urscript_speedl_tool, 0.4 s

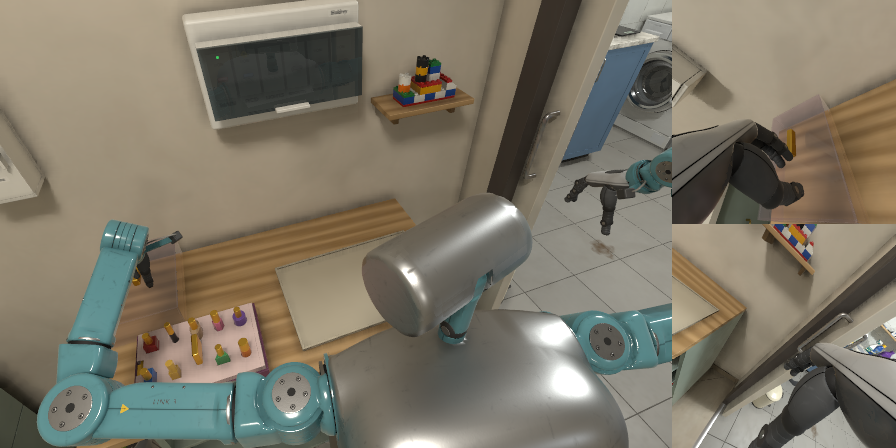R 556 571 661, 0 100 0, -19 0 98, 96, tips 15 -12 123, 21 106 124, 4 106 125. L -471 663 578, -1 100 -1, 74 0 -68, 32, tips 15 -23 125, 23 -70 126, 6 -70 125. Base. Camera 826, -2 66 75, 100 3 0

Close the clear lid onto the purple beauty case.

speedl(in_tool([0.000, 0.000, 0.000, 0.00, 0.00, 0.00]), a=5) # right
rq_move(0) # right
set_thumb([0.000, 0.000, 0.000]) # right
set_index([0.000, 0.000, 0.000]) # right
set_middle([0.000, 0.000, 0.000]) # right
speedl(in_tool([0.004, -0.066, 0.001, -0.02, 0.01, -0.71]), a=5) # left
rq_move(169) # left
set_thumb([0.000, 0.000, 0.000]) # left
set_index([0.000, 0.000, 0.000]) # left
set_middle([0.000, 0.000, 0.000]) # left
set_base([0.000, 0.000, 0.000])
